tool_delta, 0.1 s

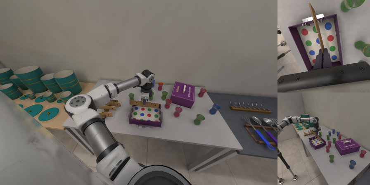R 41 506 472, -5 100 0, 13 0 99, 2. Base. Camera 630, 0 65 76, 100 0 0

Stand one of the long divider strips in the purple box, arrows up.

R477502511500500500498 B500500500
